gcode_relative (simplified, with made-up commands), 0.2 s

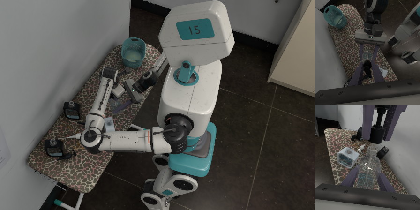R 417 -106 811, 65 43 -62, 70 -66 28, 61. L 397 -74 940, 5 -34 -94, -86 46 -21, 29. Base. Camera 48 920 2207, 8 -62 -78, -96 -25 10

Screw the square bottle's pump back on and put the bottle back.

T1 G91 G1 X0.0 Y0.0 Z0.0 A0.0 B0.0 C0.0 S53.3
T2 G91 G1 X0.0 Y0.0 Z0.0 A0.0 B0.0 C0.0 S0.0
